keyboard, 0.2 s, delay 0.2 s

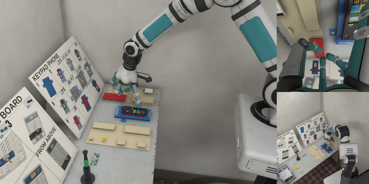R -44 614 934, -19 97 15, -91 -11 -40, 16, tips 0 -15 132, 112 -36 130, 9 13 132, -10 14 132, -110 -35 132. Camera 1439, 3 55 84, 100 -5 0

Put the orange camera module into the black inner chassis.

> a8 r5 w24 k3 e16 j6
